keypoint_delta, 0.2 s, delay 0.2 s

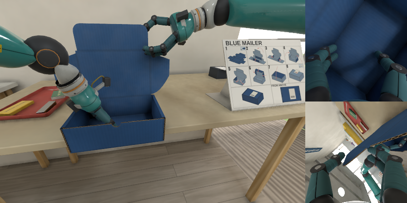R -22 -3 443, -95 32 1, 25 76 -60, 55, tips 0 -36 145, 12 35 146, -12 36 146. L -144 239 336, 28 91 32, 69 4 -72, 91, tips 0 55 146, 12 -54 147, -12 -54 146. Base. Head -11 26. Camera 1061, 0 44 90, 100 0 0

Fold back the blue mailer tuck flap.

R496504495501498503497497516i500499500m500500500 L498519499505501487492504500t500506499i500500500m500493500 B500500500
